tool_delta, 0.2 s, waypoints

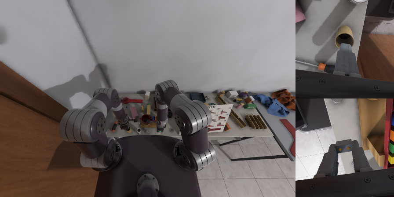R 93 855 262, -1 100 1, 1 -1 100, 30. L -178 859 280, 0 100 -1, -10 -1 -99, 0. Base. Head 0 56. Camera 1732, 0 83 56, 100 0 0

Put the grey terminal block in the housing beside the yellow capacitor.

R479510477501499501495 L499499499500500500501 B500500500 E499499
